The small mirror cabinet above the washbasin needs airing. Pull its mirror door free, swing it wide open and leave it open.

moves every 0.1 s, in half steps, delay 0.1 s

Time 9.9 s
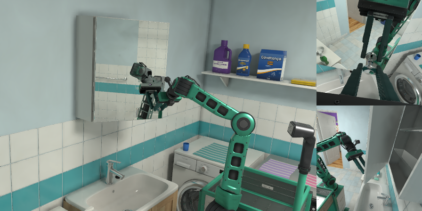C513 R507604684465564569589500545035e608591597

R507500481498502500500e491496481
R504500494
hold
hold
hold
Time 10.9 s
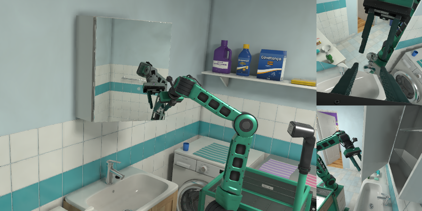C513 R510601677465564569589500545057e610591594

R571444511502462500500e564516497
R573458539504460500500
R569466569504460500500
R548472583502460500500
R521476597502460500500
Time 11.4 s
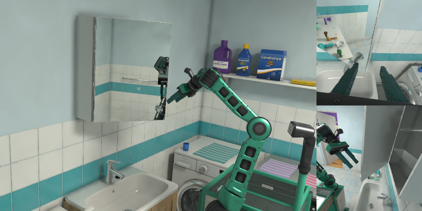C513 R527589681446563556570497571057e627596596

R495478599504462500500
R471482590504466502500
R462484577504472502500
R455486570502474502500
R442488551502474504500e452508550
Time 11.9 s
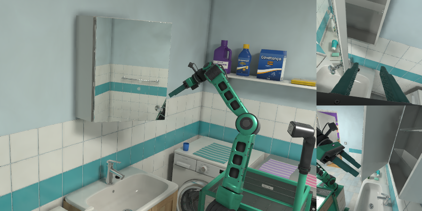C513 R525584703431562537543495590057e617597614

R428492536502474504500e459510545
R427492516502476504500e461508535
R431494495502478502500e467504521
R456496479502482502500e490498501
R479496467502484502500e513494485
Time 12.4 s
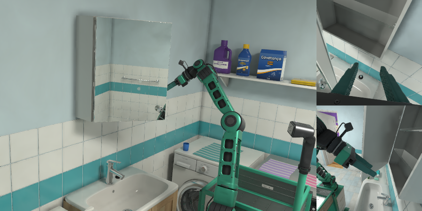C513 R508583709424561521522493597057e604601629

R503494460500488502500e532492473
R515496455500490502500e540490467
R522498440500488502500e549492460
R526498424500486500500e559494457
R527498408498482500500e565496455
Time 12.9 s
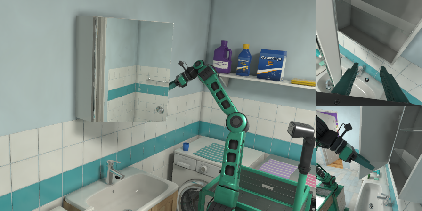C513 R507582697421560513510492599057e612601626

R522498392498480498500
R518498388498480500500
R509498381498480500500
R503498383498480500500
R493498382500480498500
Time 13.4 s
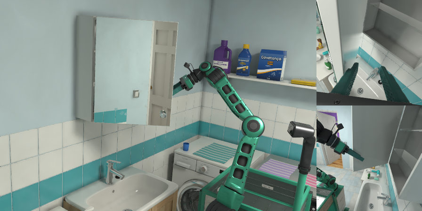C513 R512582668420560500494492600057e629603618

R487498383500480498500
R477498387498482500500
R472498390498484500500
R466498394498486500500
R462498401498486500500
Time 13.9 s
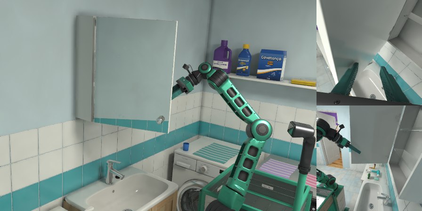C513 R507582637421560488479492597057e634604616

R459498409498488500500
R458498421500490500500
R459498433500492500500
R462498443498494500500
R466498448498494500500
